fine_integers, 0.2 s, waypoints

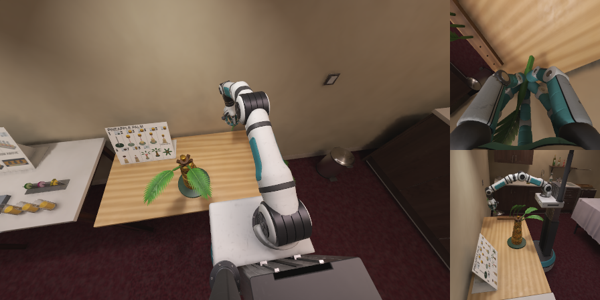R 724 9 1052, -16 -21 -97, 99 -2 -16, 9, tips 0 -13 147, 17 -5 145, 6 9 146, -7 12 147, -12 -4 147. Base. Camera 15 177 1809, 55 -8 -83, -14 -99 0
72369,883,105226,21809,21758,-4031,884,0,-1265,14680,1665,-531,14485,650,895,14649,-707,1156,14733,-1221,-433,14670,0,0,0

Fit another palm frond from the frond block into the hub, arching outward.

72379,908,107223,21840,21724,-4021,0,0,-22,13950,761,-228,14079,-365,-613,13437,-70,-741,13522,591,202,13367,6,-63,-1
